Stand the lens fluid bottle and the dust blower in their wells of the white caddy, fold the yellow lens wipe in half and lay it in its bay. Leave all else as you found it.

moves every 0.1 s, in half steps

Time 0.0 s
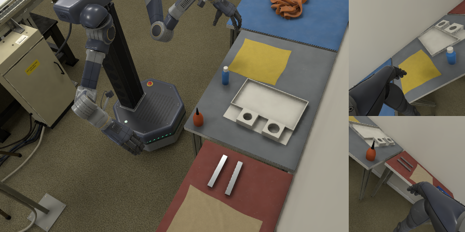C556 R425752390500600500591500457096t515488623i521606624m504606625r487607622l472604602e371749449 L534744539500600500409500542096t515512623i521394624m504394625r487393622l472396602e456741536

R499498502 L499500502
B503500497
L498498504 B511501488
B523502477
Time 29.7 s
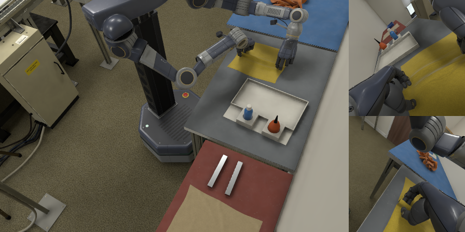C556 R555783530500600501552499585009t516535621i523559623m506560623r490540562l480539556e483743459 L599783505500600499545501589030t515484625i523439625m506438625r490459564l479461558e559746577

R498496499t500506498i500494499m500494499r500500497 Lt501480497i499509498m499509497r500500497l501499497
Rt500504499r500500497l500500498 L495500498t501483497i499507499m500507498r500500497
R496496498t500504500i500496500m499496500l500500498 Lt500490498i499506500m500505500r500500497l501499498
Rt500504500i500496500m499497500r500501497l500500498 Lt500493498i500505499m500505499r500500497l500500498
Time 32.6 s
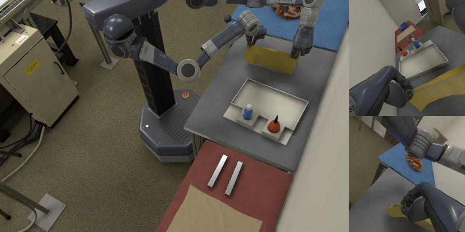C556 R563751509498600498555502584000t516538623i524550625m506549624r490543556l478542550e488724452 L605751483498600498532503595000t516465623i523453625m507454624r490457556l478458551e572726562

R533512412497504503500 L527512405496482498500
R526514413495504502500t501515495 L522514407496482498500
R516520415495504502500 L514520410496486500500
R503528420495504502500t501516494m500493496 L500528417496490500500
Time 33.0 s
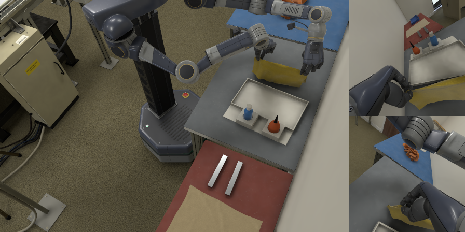C556 R569754490496600496557506582000t516538624i525550626m506548625r490543556l478542550e487723449 L611755462498600495520505598000t516465623i523453625m507454624r490457556l478458551e573724546

R487534426i496491496 L485534425495492498500
R474540436495500502500 L474538436495494498500
R466542445495500502500t500516494 L466540445496498500500e489518471
R463542450495500502500 L462542448496500500500e487518475
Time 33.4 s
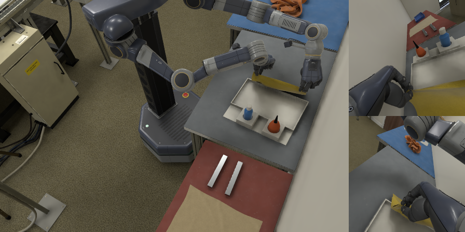C556 R564763475494600492558509581000t516538624i523550626m507549625r490543556l478542550e481728443 L606763447498600492517508598000t516465623i523453625m507454624r490457556l478458551e570727537

R461542450497500503500e468522468 L461542450494500499500
R462542448496500505500 L461542450494500499500
R462542448496500505500 L461542450496500500500
R463538450497500503500 L463538450496500500500
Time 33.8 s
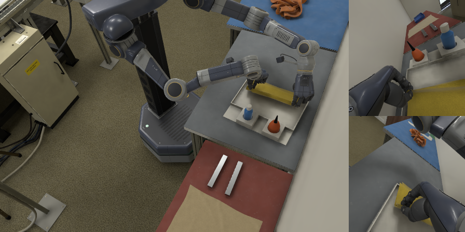C556 R556773463491599489558514581000t516538624i523550626m507549625r490543556l478542550e474733436 L598773435498599489517512598000t516465623i523453625m507454624r490457556l478458551e567732532

R464532453497500501500 L465530451
R470524460 L470522460
R476514470 L476512470498500499500
R484506482 L486504483
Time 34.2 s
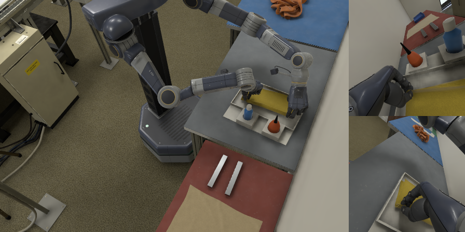C556 R550779454491599488558515580000t516538624i523550626m507549625r490543556l478542550e467738432 L592779426498599487517513598000t516465623i523453625m507454624r490457556l478458551e563734525

L494500495
hold
L497498503
hold
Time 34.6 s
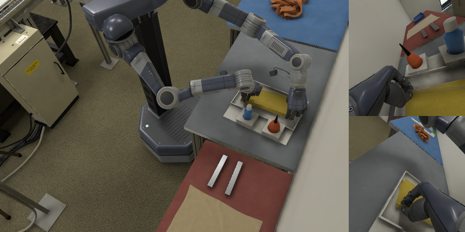C556 R550779453491599488558515580000t516538624i523550626m507549625r490543556l478542550e467738432 L592779425498599487517513598000t516465623i523453625m507454624r490457556l478458551e563735525

hold
R495498496
R491498491
R490498489
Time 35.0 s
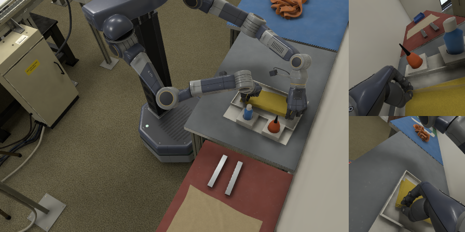C556 R549779452491599488558515580000t516538624i523550626m507549625r490543556l478542550e466738432 L592779425498599487517513598000t516465623i523453625m507454624r490457556l478458551e563735525

R490500489
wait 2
R497498501
hold
L498498499
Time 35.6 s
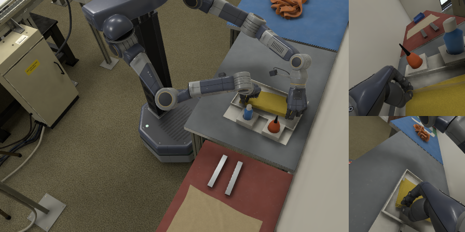C556 R548779451491599488558515580000t516538624i523550626m507549625r490543556l478542550e465739431 L592779425498599487517513598000t516465623i523453625m507454624r490457556l478458551e563735525

R503498497 L503498497
R507498494i498490496r499500500 L507498494t501485495i498508496
R503498497t500511497i499495498m499498498r499499502l500499501 L504498495t500489497i499503498m499502498r500501502l501501501
Rt499501500i500505500m499507500r500499503l501498505 Lt499497499i500492501m500492500r500502506l500501503
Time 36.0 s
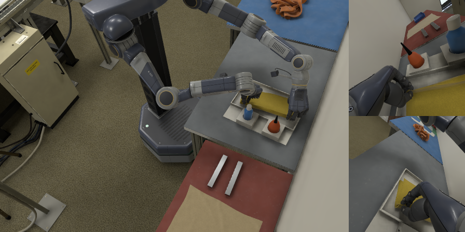C556 R549779450491599488558515580000t517538624i524550626m507549625r490543556l478542551e466738431 L593779424498599487517513598000t516465623i524453624m507454624r490457556l478458551e563733523

Rt498494500i500512500m499513500r500498508l501497506 Lt499503501i500487501m499485501l501502504
Rt498491501i500514501m500513501r500499505l501499507 Lt499505501i500486500m499484501r500501507l501502507
R498500499i500509500 Lt499506501i500490500
Ri500503500m500503501r500500502 Lm500496500r500501503
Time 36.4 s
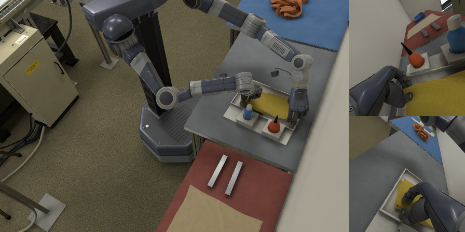C556 R549779450491599488558515580017t515531624i524564626m506563625r490541563l479539558e466738431 L593779424498599487517513598015t515468624i524438625m506437625r490460565l479461558e563733523

Rt500499500i500499499r500500502 Lt500501500l500500501
R497496501r500500502l500500501 L497496503t500501500r500500501
R498486504r500500502 L498486504
R501470507t500497500i500503500m500503500e507482494 L500472504t500503500i500497500m500498500
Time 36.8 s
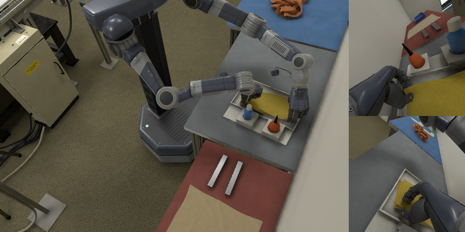C556 R550777450491599488558515580017t515531624i524563625m506563626r490541565l479539560e466737431 L593777424498599487517513598018t515470624i524437625m507436625r490460566l479461559e563733523

R504448511 L503446508
R506428516t500496500i500504500m500503500 L504428515t500504500i500496500m500495500e517468510
R506420531t500496500i500503500m500503500 L501418527502500501500t500503500i500497500e521462521
R502420545501500498500i500503500m500503500 L499420541t500504500i500496500m500496500
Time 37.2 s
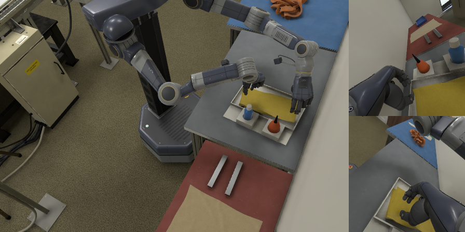C556 R551764454491599488558515580025t514526624i524567625m506567626r490541566l479539560e470730430 L594764427498599487517513598026t515474624i524433625m507432625r490460566l479461559e567727527

R499426561503500497500t501496500i500504500m500504500 L494426557503500499500t500504500i500496500m500496500
R495434575505500498500 L491432568505500498500t500504500i500496500m500496500
R494440576504500495500t500495500i500505500m500504500 L489438569506500501500t500504500i500496500m500496500
R494446567503500497500t500497500i500503500 L489444563506500501500t500504500
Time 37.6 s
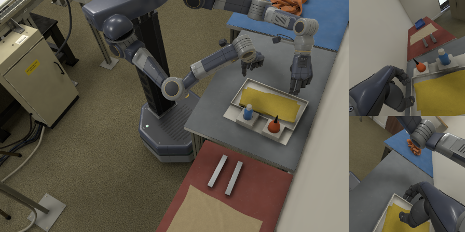C556 R551748471494599491558511581035t515522624i524572625m506572626r490541566l479539560e474726433 L593748443498600490516510598037t515479624i524427625m507427625r490460566l479461559e571724539

R494460548503500499500t500497500i500503500m500503500 L493460545e510482531
R496476529503500499500e507486503 L495476526
R497488512503500499500 L495488511
hold
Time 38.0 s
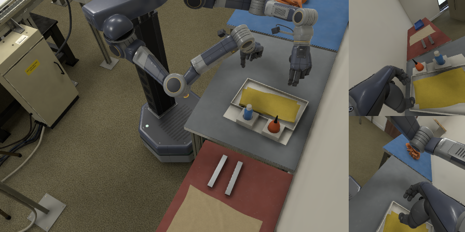C556 R551743477494600493558509581039t515520624i524574625m506574626r490541566l479539560e476723434 L592743448498600492516508598039t515481624i524426625m507426625r490460566l479461559e573722544

hold
hold
hold
hold
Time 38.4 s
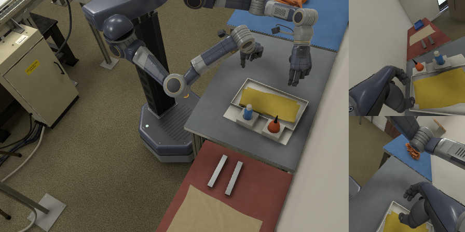C556 R551743477494600493558509581039t515520624i524574625m506574626r490541566l479539560e476723434 L592743448498600492516508598039t515481624i524426625m507426625r490460566l479461559e573722544

hold
hold
hold
hold
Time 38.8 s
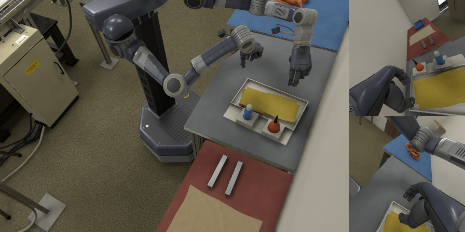C556 R551743477494600493558509581039t515520624i524574625m506574626r490541566l479539560e476723434 L592743448498600492516508598039t515481624i524426625m507426625r490460566l479461559e573722544

done
